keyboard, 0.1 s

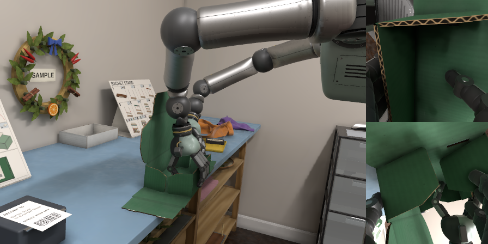R 31 327 1151, -12 64 -76, 91 -23 -34, 116, tips 0 -64 146, 23 61 148, 0 70 146, -23 60 148. L 53 363 974, 24 97 -2, -93 23 29, 49, tips 0 33 144, 23 -34 147, 0 -34 147, -23 -34 146. Base. Camera 391, 2 18 98, 100 -8 0

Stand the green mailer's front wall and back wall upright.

R> x14 thumb 0 -1 0 L> r2 z19
